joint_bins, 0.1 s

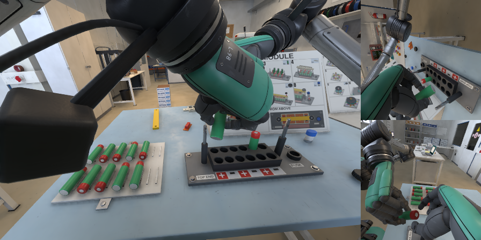R joints 110 23 -45 69 126 -101 -11, 512 -32 197, -51 23 -83, 10 97 21, 16, tips 15 25 124, 16 68 125, 7 43 74, -10 41 66, -21 39 59. L joints 139 37 -73 120 94 -72 -24, 471 -21 166, 70 7 -71, 11 97 21, 6, tips 15 -32 124, 15 -61 125, 7 -45 63, -10 -43 56, -22 -42 51. Torso joints 75. Base. Head 9 4. Camera 268 13 269, 89 15 -43, 14 -99 -6

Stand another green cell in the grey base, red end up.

126 129 128 132 128 130 129 42 128 128 128 128 128 128 128 128 128 128 128 128 128 128 128 128 128 128 128 128 128 128 0 128 128 128 128 128 128 128 128 128 128 128 128 128 128 128 128 128 128 128 128 128
